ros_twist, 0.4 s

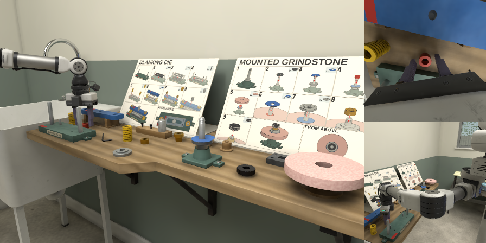R 649 299 22, 1 1 -100, 63 -78 0, 48. Base. Camera 303 -779 277, 60 77 -23, 78 -62 -2

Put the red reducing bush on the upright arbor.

twist: {linear: {x: 0.000, y: 0.000, z: -0.011}, angular: {x: 0.00, y: 0.00, z: 0.00}}
gripper: {position: 0.023}
cmd_vel: {linear: {x: 0.000, y: 0.000}, angular: {z: 0.000}}
